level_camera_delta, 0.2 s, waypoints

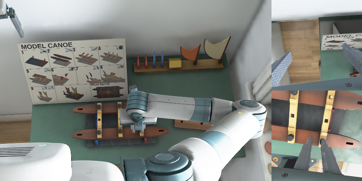R 10 1250 402, 0 100 0, 100 0 5, 22. L -479 1002 671, 0 100 0, 99 0 15, 128. Base. Camera 1362, 0 91 41, 100 0 0

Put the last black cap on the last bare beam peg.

R500500500500500500500 L500500500 B500500500
